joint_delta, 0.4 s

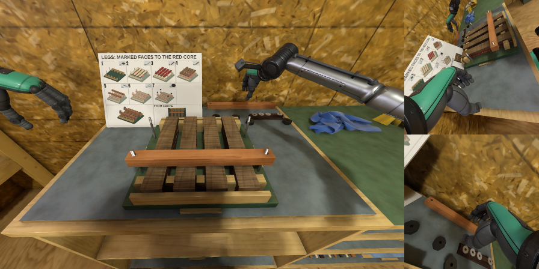R joints 107 39 -84 75 56 -55 44, 756 -191 518, 31 2 -95, 95 2 31, 42, tips 15 18 124, 21 75 125, 4 75 125, -12 75 121, -27 78 110. L joints 72 75 -26 90 111 -99 -44, 474 390 558, 0 0 -100, -44 90 0, 55, tips 15 -12 124, 21 -82 126, 4 -81 125, -13 -82 122, -28 -84 109. Torso joints 169. Base. Head 0 26. Camera 191 0 741, 78 0 -63, 0 -100 0

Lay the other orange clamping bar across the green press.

R465334511171559637342499t500500500m500500500r500501500l500500500 L500501500501501500501499t500500500i500500500m500499500r500500500l500500500 B500500500
